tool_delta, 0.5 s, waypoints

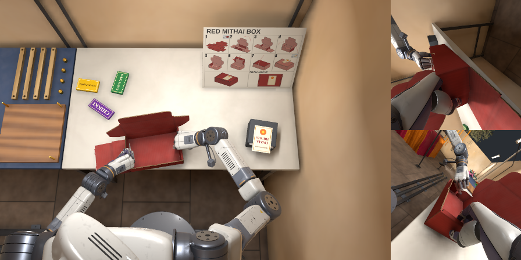R -63 1340 338, -22 97 13, -97 -21 -9, 1, tips 16 36 124, 17 57 124, 6 47 62, -10 43 56, -22 41 51. L -294 1348 321, -9 55 83, -99 -9 -5, 0, tips 15 -41 124, 17 -52 125, 7 -45 63, -10 -43 56, -22 -42 51. Base. Camera 2188, 0 96 29, 100 0 0

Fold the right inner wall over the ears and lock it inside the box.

R504496520520501497499t501516494i501489495m500498501r500500500l500500500 L506501503500496502500t503461476i508537475r500500500l500500500 B500500500
